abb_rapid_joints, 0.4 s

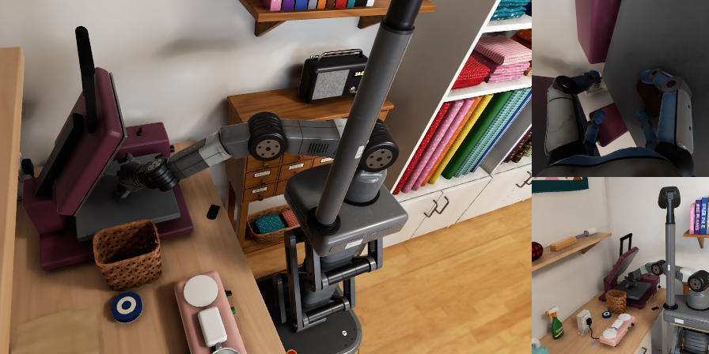R joints -74 78 46 -77 33 -35, 314 610 144, 68 47 -57, -73 35 -58, 76, tips 0 -45 123, 44 0 123, 0 44 123, -44 0 123. Torso joints 342. Camera -476 576 925, 61 -35 -71, -39 -91 12
MoveAbsJ [-74.5,77.7,46.2,-77.4,32.5,-34.9], vmax, fine, tool0;
g_MoveTo 75.7;
Set_thumb [0.0,-44.8,123.2];
Set_index [44.3,0.0,123.1];
Set_middle [0.0,44.2,123.1];
Set_ring [-44.3,0.0,123.1];
Set_torso [342.0];

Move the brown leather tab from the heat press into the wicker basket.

MoveAbsJ [-74.6,79.6,43.6,-72.1,35.5,-37.1], vmax, fine, tool0;
g_MoveTo 75.4;
Set_thumb [0.0,-45.5,123.1];
Set_index [44.1,0.0,123.2];
Set_middle [0.0,44.1,123.2];
Set_ring [-44.2,0.0,123.2];
